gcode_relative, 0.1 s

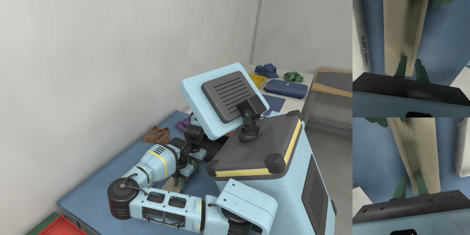R 376 -55 34, 0 2 -100, 100 -1 0, 26. L 374 67 35, 0 1 -100, -100 0 0, 23. Base. Camera -28 707 821, 47 -72 -50, -84 -54 -1

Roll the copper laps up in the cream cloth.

T1 G91 G1 X-0.2 Y0.0 Z3.8 A0.0 B0.0 C0.0 S58.4
T2 G91 G1 X-0.3 Y0.0 Z4.3 A0.0 B0.0 C0.0 S55.6
